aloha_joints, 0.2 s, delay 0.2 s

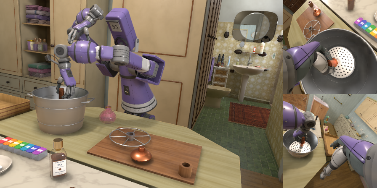R joints 158 42 -75 113 -76 115 -95, 344 -136 444, 0 0 -100, 97 -25 0, 96, tips 15 -12 123, 21 106 124, 4 106 125, -13 107 122. L joints 129 9 -105 63 107 -97 155, 563 14 184, 11 -44 -89, 21 -87 45, 29, tips 16 -24 124, 21 -67 125, 4 -69 125, -12 -65 122. Torso joints 475. Base. Camera 1160 1014 505, -76 -60 -25, -63 77 9
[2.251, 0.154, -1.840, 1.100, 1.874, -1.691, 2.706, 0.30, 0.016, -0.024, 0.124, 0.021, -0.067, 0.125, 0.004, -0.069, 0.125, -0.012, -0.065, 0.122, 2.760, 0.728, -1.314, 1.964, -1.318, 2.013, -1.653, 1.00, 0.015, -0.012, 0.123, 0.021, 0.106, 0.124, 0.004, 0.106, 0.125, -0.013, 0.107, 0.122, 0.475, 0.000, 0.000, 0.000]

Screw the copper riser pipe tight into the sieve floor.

[2.229, 0.192, -1.814, 1.126, 1.750, -1.581, 1.839, 0.13, 0.015, -0.041, 0.120, 0.021, -0.062, 0.124, 0.004, -0.065, 0.124, -0.012, -0.065, 0.122, 2.758, 0.728, -1.316, 1.963, -1.321, 2.012, -1.654, 1.00, 0.015, -0.012, 0.123, 0.021, 0.106, 0.124, 0.004, 0.106, 0.125, -0.013, 0.107, 0.122, 0.475, 0.000, 0.000, 0.000]
